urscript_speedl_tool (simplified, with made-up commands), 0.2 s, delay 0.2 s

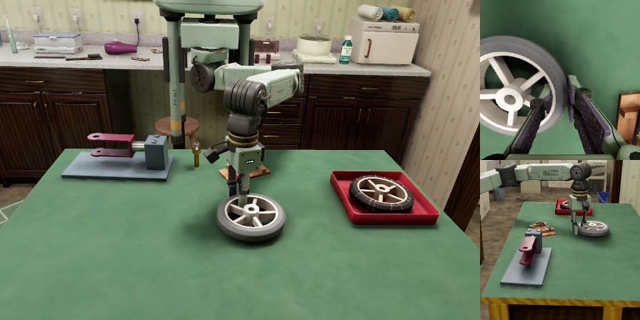R 20 463 661, 0 100 -1, -37 0 93, 20. Base. Camera 486, 2 48 88, 100 -4 0

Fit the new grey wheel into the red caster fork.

speedl(in_tool([0.068, 0.036, -0.089, 0.00, 0.00, -0.17]), a=5)
rq_move(254)
set_base([0.000, 0.000, 0.00])
